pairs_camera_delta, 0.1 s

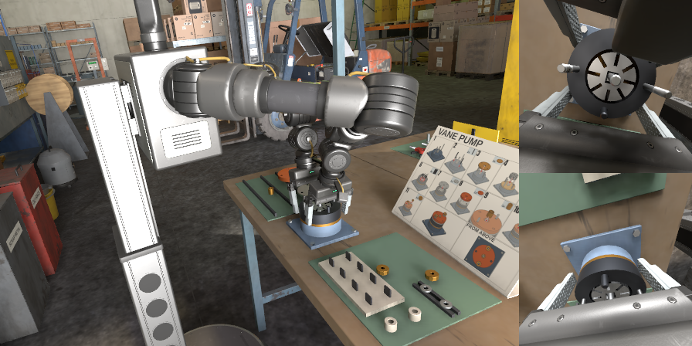R 197 122 1028, 2 82 58, -92 24 -30, 110. L 167 97 1099, 18 96 19, -92 23 -31, 110. Base. Camera 575, -11 -92 -37

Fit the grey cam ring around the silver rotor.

R: position x=-2 y=+0 z=-2 rotation rx=+1.2 ry=-0.5 rz=+0.4 grip=-1 | L: position x=-2 y=-2 z=-2 rotation rx=-1.5 ry=+0.4 rz=-0.9 | base forward=+0 left=+0 turn_left=+0.0
